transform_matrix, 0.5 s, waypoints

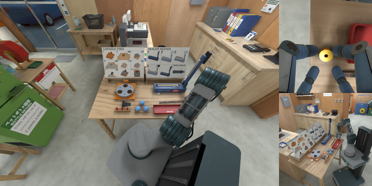R -89 -542 42, 0 0 -100, 100 -3 0, 46, tips 0 -33 157, 32 0 158, 0 32 158, -32 0 157. Base. Head -52 50. Camera -12 103 745, 40 -50 -77, -78 -62 0
matrix: 0.029 1.000 0.003 -0.089 1.000 -0.029 0.000 -0.542 0.000 0.003 -1.000 0.042; gripper: 0.046; thumb: 0.000 -0.033 0.157; index: 0.032 0.000 0.158; middle: 0.000 0.032 0.158; ring: -0.032 0.000 0.157
base: 0.000 0.000 0.000
head: -0.902 0.874

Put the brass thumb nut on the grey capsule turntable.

matrix: 0.029 1.000 0.002 -0.089 1.000 -0.029 -0.001 -0.541 -0.001 0.002 -1.000 0.024
head: -0.899 0.873
